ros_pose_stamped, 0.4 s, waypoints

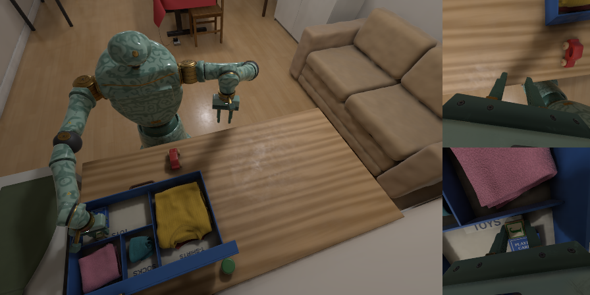R 758 -286 788, 11 -1 -99, 0 -100 1, 33. L 479 324 980, 15 -8 -99, -34 -94 2, 38. Base. Camera 1040 103 1677, -51 20 -84, 31 95 4
right_pose: {position: {x: 0.7580, y: -0.2861, z: 0.7878}, orientation: {x: 0.999, y: -0.002, z: 0.053, w: 0.004}}
right_gripper: {position: 0.0332}
left_pose: {position: {x: 0.4791, y: 0.3243, z: 0.9800}, orientation: {x: 0.982, y: -0.171, z: 0.082, w: 0.025}}
left_gripper: {position: 0.0383}
base: {forward: 0.0000, left: 0.0000, turn_left: 0.000}

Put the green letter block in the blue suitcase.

right_pose: {position: {x: 0.7584, y: -0.2862, z: 0.7879}, orientation: {x: 0.999, y: -0.002, z: 0.053, w: 0.004}}
right_gripper: {position: 0.0432}
left_pose: {position: {x: 0.4790, y: 0.3242, z: 0.9800}, orientation: {x: 0.982, y: -0.171, z: 0.082, w: 0.026}}
base: {forward: -0.0003, left: 0.0000, turn_left: 0.000}
